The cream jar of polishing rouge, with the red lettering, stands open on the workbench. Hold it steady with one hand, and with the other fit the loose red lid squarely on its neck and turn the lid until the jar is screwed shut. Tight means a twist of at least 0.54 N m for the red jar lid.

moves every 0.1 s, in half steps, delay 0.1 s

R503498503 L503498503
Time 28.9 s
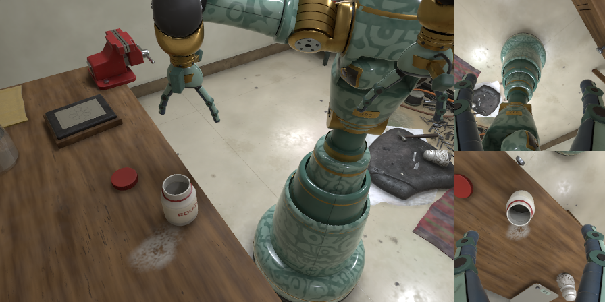C545 R482582355500600500597500477084t500451596i500549597e478554416 L558565334500600500402500522083t500550596i500451597e620532342

R499498502500494500500 L499500502499502504500
R494498504500486500500 L492500504499506508500
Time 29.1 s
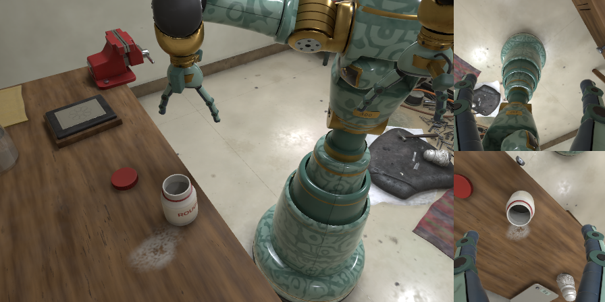C545 R482582355500600500598500479084t500450596i500549597e478554416 L558565334499600500403499523083t500550596i500451597e620532341

R487498506500470500500 L482502504501514515500
R478498509500454500500 L470506507501524523500
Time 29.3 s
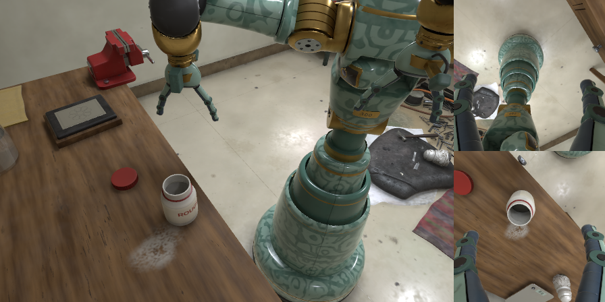C545 R481582355500600500599500485084t500450596i500549597e478554416 L556565335496600500403496525083t500550596i500451597e620533341

R468498513499438502500 L459508509496530532500
R461500515499426502500 L450510511493536540500
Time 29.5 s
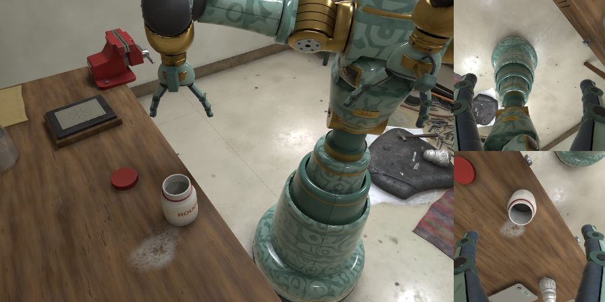C545 R478582356500600500600500505084t500450596i500549597e478555417 L552566335486599501407487535083t500550596i500451597e620535340

R457500515500418500500 L446512511491538546500
R455498515500412500500 L444512511487540546500
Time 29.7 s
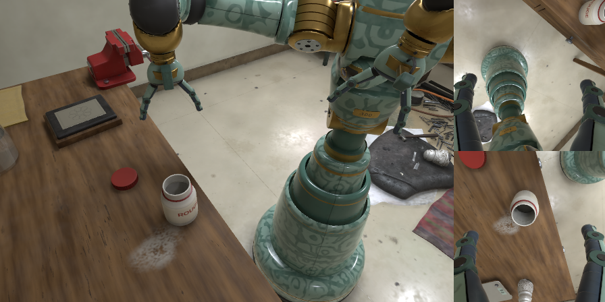C545 R471582358500600500591500541084t500450596i500549597e478557418 L544568337467594502419471551083t500550596i500451597e621540337

R454498516500410500500 L441512512482540547500
R454498516500408500500 L439512513480538548500
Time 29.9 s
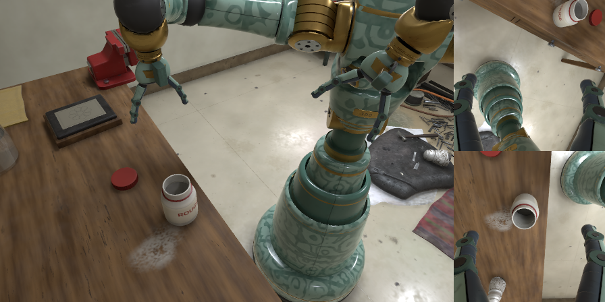C545 R467582359500600500578500563084t500450596i500549597e477558418 L539569337455589502430463562083t500550596i500451597e621542337

R454498516499408502500 L439514511477534549500
R454500516499408502500 L439514511475532549500
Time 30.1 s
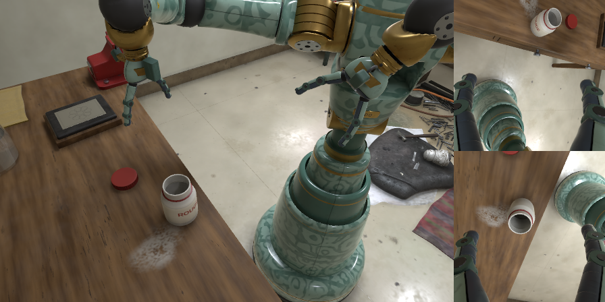C545 R461582361500600500544500590084t500450596i500549597e477559419 L530571339436577503452457576083t500550596i500451597e619549334

R454500516500408500500 L439514511471530549500
R453498516500408500500 L439514511467528548500
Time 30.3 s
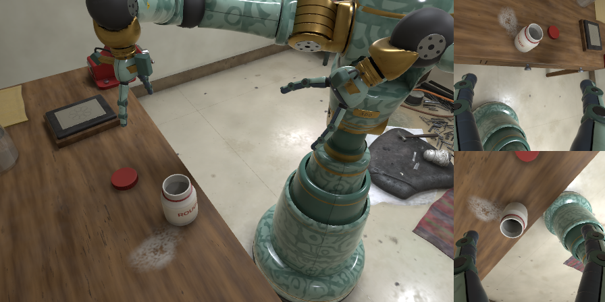C545 R457583362500600500520500598084t500450596i500549597e477559419 L524572340426567504465457583083t500550596i500451597e619552333

R454498516499410502500 L439514511465524547500
R454498516499410502500 L439514511465520549500
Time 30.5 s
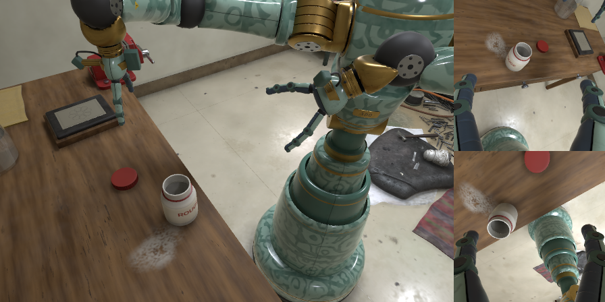C545 R451583364500600500486500599084t500450596i500549597e477559418 L517573341416553504481463591083t500550596i500451597e616557332

R457498515500412500500e503488486 L441512512465516547500
R460498514499418502500e503486486 L446512511465514543500
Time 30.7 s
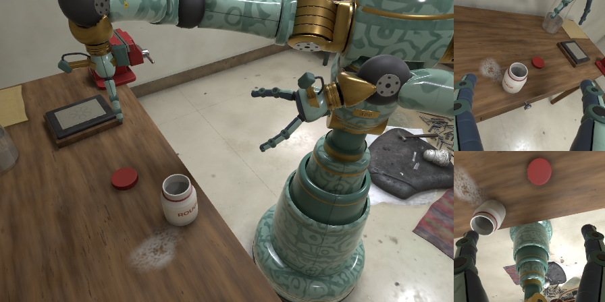C545 R446583365500600500454500589084t500450596i500549597e477559417 L510575342407538504494473596083t500550596i500451597e613563332

R466498514499428502500e501486484 L454512510468510538500
R473498512500440500500 L461510510474506534500
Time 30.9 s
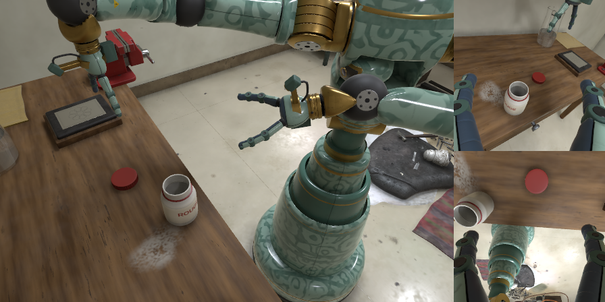C545 R441583367500600500430500572084t500450596i500549597e478558416 L504576343403523505502486599083t500550596i500451597e609569333

R480498510500456500500 L472506508479502525500
R487498506500470500500 L484504505486500516500
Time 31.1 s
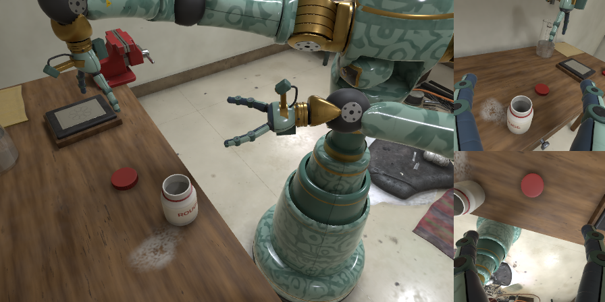C545 R438583368500600500416500554084t500450596i500549597e478556415 L499577344401511505505497600083t500550596i500451597e604579335

R496498505499484502500 L492500504492500510500
R501498504499494502500
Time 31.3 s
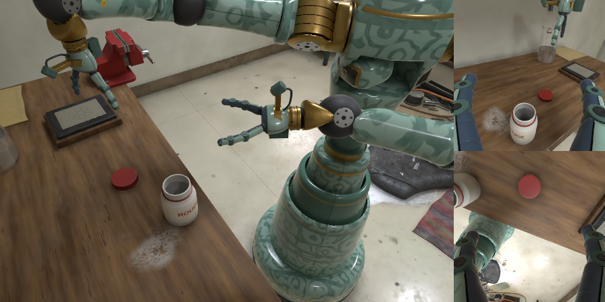C545 R437583368500600500412500548084t500450596i500549597e478556414 L498577344400508505505499600083t500550596i500451597e603581336

R503498503
hold
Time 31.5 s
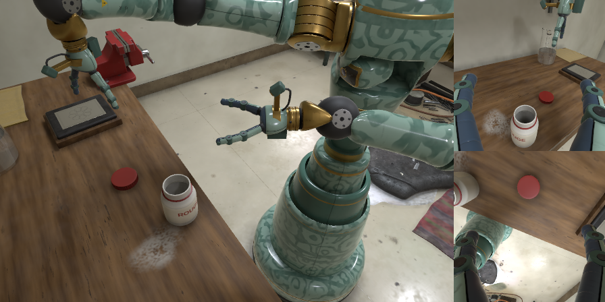C545 R437583368500600500412500547084t500450596i500549597e478556414 L497577344400507505505500600083t500550596i500451597e603582336

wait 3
R507496504 L505496504
hold
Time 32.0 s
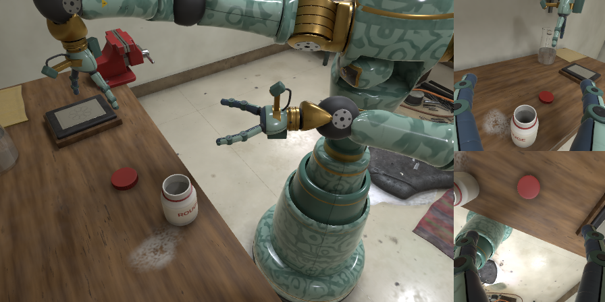C545 R437583368500600500412500547084t500450596i500549597e478556414 L497577344400507505505500600083t500550596i500451597e603582336

hold
hold
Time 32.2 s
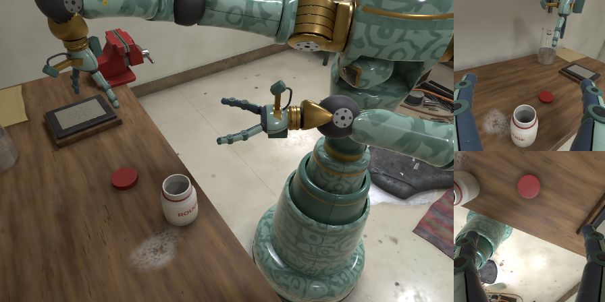C545 R437583368500600500412500547084t500450596i500549597e478556415 L498577344400507505505500600083t500550596i500451597e603582336

R504500501 L504500501
R504508501e501512492 L504508501e496510499
R505520504e499532491 L501520503e496530501
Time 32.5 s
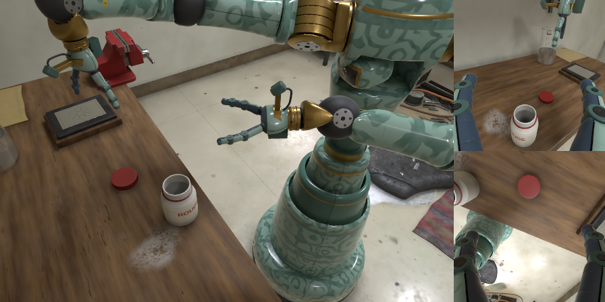C545 R437583368500600500412500547084t500450596i500549597e478556415 L498577344400507505505500600083t500550596i500451597e603582336

R503530503e497546491 L501532503e494546500
R504540501500500500500e497552491 L503540503e496558501
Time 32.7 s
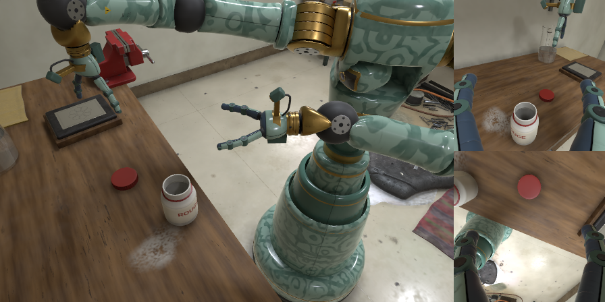C545 R437586368500600500412500547084t500450596i500549597e478560414 L497580344400507505505500600083t500550596i500451597e603586336

R504550501e496556492 L504550501e496566501
R504552501e496556492 L504552501e496564501
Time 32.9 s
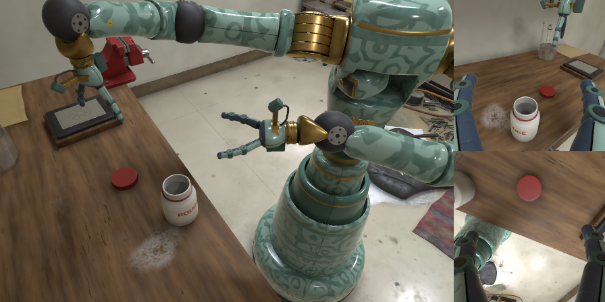C545 R437592368500600500412500547084t500450596i500549597e477566414 L498586344400507505505500600083t500550596i500451597e603592336

R503544503500500500500e498552493 L503546503e494558500
R503538503e499548491 L503538503e494552498
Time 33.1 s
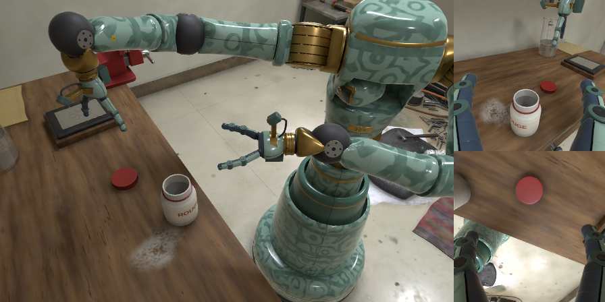C545 R437597368500600500412500547084t500450596i500549597e477572414 L498592344400507505505500600083t500550596i500451597e602600336

R504542501e499548491 L502542501e494554498
R504542501e498550493 L502544501e494556498
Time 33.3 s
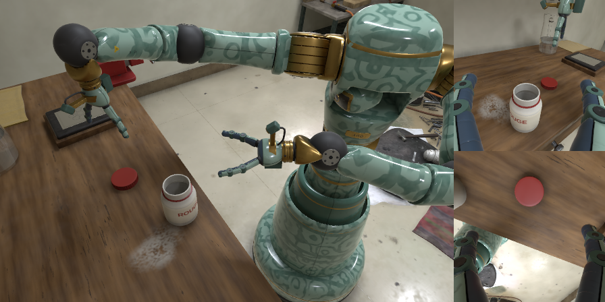C545 R437602368500600500412500547084t500450596i500549597e476578414 L498596344400507505505500600083t500550596i500451597e602606336

R504540501e499550491 L503540503502500501500e494554498
R503540503e499548491 L503538503e494552498
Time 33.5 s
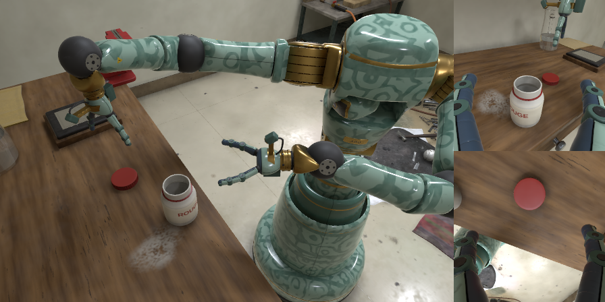C545 R437607368500600500412500547084t500450596i500549597e476583414 L498601344400507505505500600083t500550596i500451597e602613336

R503540503e498546493 L503540503e494552498
R504540501e498546493 L503540503e494552498
